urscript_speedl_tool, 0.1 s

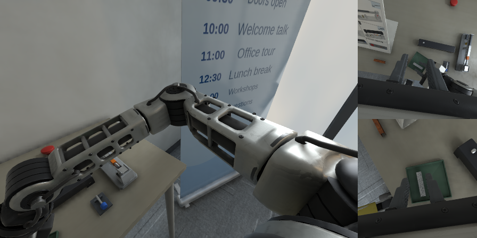R -328 376 79, -48 83 -28, -50 0 86, 32. L -374 112 59, -37 88 30, 62 0 78, 36. Base. Camera 1207, 0 52 85, 100 0 0

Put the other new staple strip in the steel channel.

speedl(in_tool([-0.060, 0.007, 0.083, 0.00, 0.00, 0.00]), a=5) # right
rq_move(180) # right
speedl(in_tool([0.000, 0.000, 0.000, 0.00, 0.00, 0.00]), a=5) # left
rq_move(171) # left
set_base([0.000, 0.000, 0.00])
